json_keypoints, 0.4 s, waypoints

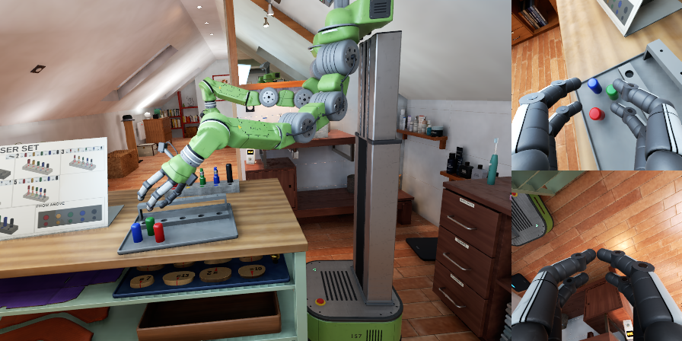R 646 -197 175, -1 -11 -99, 94 -33 3, 0, tips 18 -8 146, 18 8 147, -18 20 147, -18 -20 147. L 639 592 115, 72 9 -69, -13 -96 -26, 40, tips 18 28 147, 18 -28 147, -18 -28 147, -18 28 147. Base. Camera 284 1288 369, 10 -96 -25, -99 -9 -7
{"right": {"points": [646.4, -184.7, 294.7, 636.1, -194.1, 175.1, 655.1, -200.8, 175.7], "thumb": [18.4, -8.0, 146.3], "index": [18.4, 8.1, 146.6], "middle": [-18.4, 19.7, 147.0], "ring": [-18.4, -19.7, 146.8]}, "left": {"points": [552.0, 581.7, 197.3, 634.8, 563.5, 107.2, 642.6, 621.0, 122.8], "thumb": [18.4, 28.0, 146.9], "index": [18.4, -28.1, 146.5], "middle": [-18.4, -28.2, 146.7], "ring": [-18.4, 27.9, 146.9]}, "base": [0.0, 0.0, 0.000]}

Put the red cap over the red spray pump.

{"right": {"points": [646.5, -184.9, 294.6, 636.2, -194.3, 175.0, 655.2, -201.0, 175.6], "thumb": [18.4, -7.9, 146.2], "index": [18.4, 8.0, 146.6], "middle": [-18.4, 20.2, 147.5], "ring": [-18.4, -19.9, 146.7]}, "left": {"points": [547.2, 608.1, 168.8, 638.0, 583.7, 88.4, 634.5, 643.8, 88.8], "thumb": [18.4, 28.7, 146.4], "index": [18.4, -28.9, 146.5], "middle": [-18.4, -28.3, 146.6], "ring": [-18.4, 28.6, 146.9]}, "base": [0.1, -0.2, 0.000]}
